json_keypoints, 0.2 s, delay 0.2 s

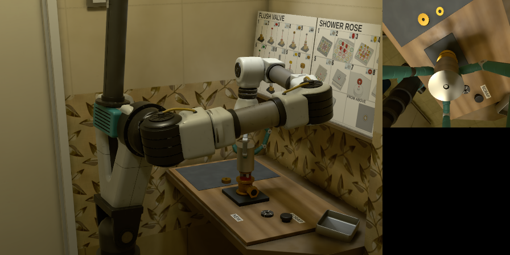R 481 58 145, -4 -1 -100, 36 -93 -1, 50, tips 0 -31 174, 28 16 175, -26 16 175. Camera -503 -1278 727, 49 83 -27, 86 -51 -2
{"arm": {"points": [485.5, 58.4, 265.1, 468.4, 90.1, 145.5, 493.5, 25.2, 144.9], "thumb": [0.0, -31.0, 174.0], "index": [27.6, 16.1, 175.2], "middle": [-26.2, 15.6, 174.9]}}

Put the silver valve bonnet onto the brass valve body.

{"arm": {"points": [485.3, 58.2, 241.1, 471.0, 83.1, 121.4, 490.7, 32.0, 120.9], "thumb": [0.0, -19.4, 169.7], "index": [10.3, 5.8, 168.2], "middle": [-11.2, 7.5, 169.2]}}
